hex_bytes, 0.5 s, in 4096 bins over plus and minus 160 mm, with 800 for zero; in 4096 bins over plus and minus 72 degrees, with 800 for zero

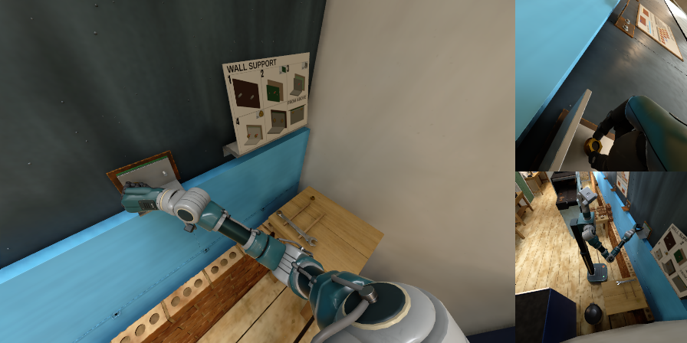R -371 384 376, -63 9 77, -78 -9 -62, 5, tips 14 32 124, 19 59 126, 7 45 63, -10 42 56, -22 41 51. Base. Head -32 40. Camera 1541, 0 65 76, 100 0 0

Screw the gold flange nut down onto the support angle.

7F77EE80B8067F5DE7FFF8158038038008008008008008008058167FA7FC80D7F4800800800800800
